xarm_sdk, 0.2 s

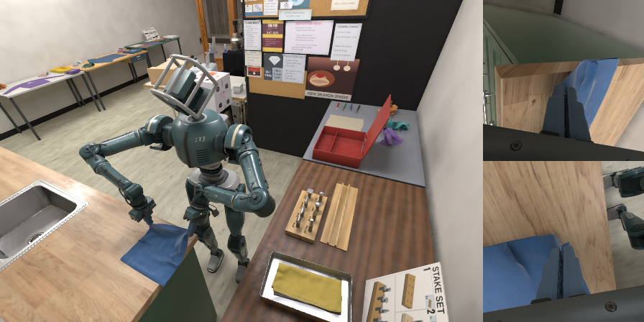R 358 -160 121, -3 0 -100, -99 14 3, 3. L 362 74 136, 56 -17 -81, 80 -11 58, 2. Base. Camera 847 563 1005, -73 -32 -61, -35 93 -7
right.set_servo_cartesian([358.3, -160.4, 121.4, 178.5, -0.1, -97.9])
right.set_gripper_position(21)
left.set_servo_cartesian([362.5, 73.8, 135.8, 144.3, 4.0, 79.2])
left.set_gripper_position(14)
base.move(0.0, 0.0, 0.0)

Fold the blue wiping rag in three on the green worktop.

right.set_servo_cartesian([370.1, -161.9, 132.1, 177.9, 0.0, -97.8])
right.set_gripper_position(30)
left.set_servo_cartesian([379.2, 70.8, 151.2, 147.7, 3.8, 79.6])
left.set_gripper_position(0)
